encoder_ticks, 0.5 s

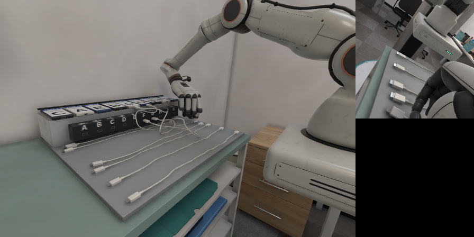R joints 10 59 61 -45 133 135, 578 -98 33, -15 5 -99, -96 25 15, 0, tips 25 60 153, 26 79 155, 9 62 100, -14 58 89, -30 56 81. Torso joints 507. Base. Camera 123 546 254, 62 -74 -27, -76 -65 5
2164,2722,2744,1532,3564,3581,0,25,60,153,26,79,155,9,62,100,-14,58,89,-30,56,81,507,0,0,2048

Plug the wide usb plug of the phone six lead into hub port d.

2165,2714,2747,1523,3577,3573,0,25,65,152,27,74,154,9,62,98,-14,58,87,-30,56,78,507,0,0,2048
